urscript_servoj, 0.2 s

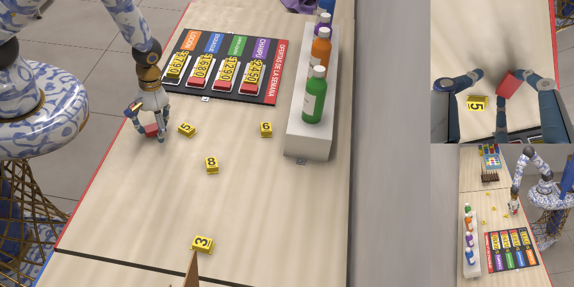R joints -6 35 15 127 -24 20 -88, 395 113 33, -1 0 -100, -63 78 0, 61, tips 0 -45 147, 32 15 150, -32 15 150. Torso joints 583. Base. Camera 791 -866 945, -16 71 -68, 98 22 0
servoj([-0.1016, 0.6133, 0.2533, 2.2252, -0.4234, 0.3573, -1.5399])
rq_move(145)
set_thumb([0.000, -0.045, 0.147])
set_index([0.032, 0.015, 0.150])
set_middle([-0.032, 0.015, 0.150])
set_torso([0.583])
set_base([0.000, 0.000, 0.0000])

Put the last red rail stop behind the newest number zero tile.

servoj([-0.1362, 0.5531, 0.2893, 2.2117, -0.3628, 0.4301, -1.4741])
rq_move(171)
set_thumb([0.000, -0.046, 0.147])
set_index([0.021, 0.014, 0.147])
set_middle([-0.021, 0.014, 0.148])
set_base([0.000, 0.000, 0.0002])
